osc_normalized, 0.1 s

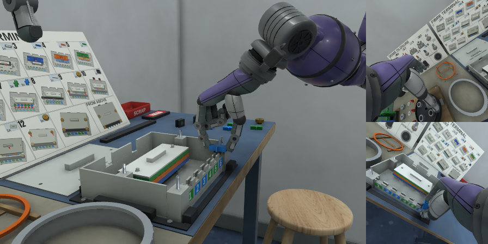R 334 -10 60, 0 0 -100, 100 0 0, 16, tips 15 25 124, 15 68 125, 7 45 63, -10 42 56. L 411 353 255, 0 0 -100, -100 0 0, 96, tips 15 12 123, 21 -106 124, 4 -106 125, -13 -107 122. Base. Camera 153 520 245, 41 -87 -25, -90 -43 -1

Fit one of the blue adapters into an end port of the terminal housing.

[0.000, -0.001, -0.008, 0.000, 0.000, 0.000, 0.98, 0.000, 0.000, 0.000, 0.000, 0.000, 0.000, 0.000, 0.000, 0.000, 0.000, 0.000, 0.000, 0.000, 0.000, 0.000, 0.000, 0.000, 0.000, -1.00, 0.000, 0.000, 0.000, 0.000, 0.000, 0.000, 0.000, 0.000, 0.000, 0.000, 0.000, 0.000, 0.000, 0.000, 0.000]
